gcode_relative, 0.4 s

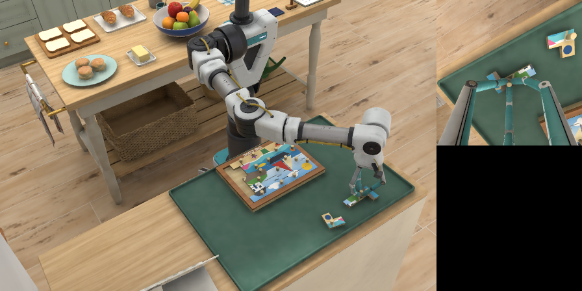R 705 -16 26, 0 0 -100, -84 -54 0, 7, tips 0 -10 199, 9 5 199, -8 5 199. Base. Camera 1322 -860 1193, -64 35 -69, 53 84 -7

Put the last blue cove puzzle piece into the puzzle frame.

G91 G1 X-2.5 Y-2.7 Z28.9 A0.0 B0.1 C0.7 S0.0
M100 (thumb) 0.0 3.0 -1.0
M100 (index) -3.4 -2.2 -1.5
M100 (middle) 4.7 -2.8 -2.1
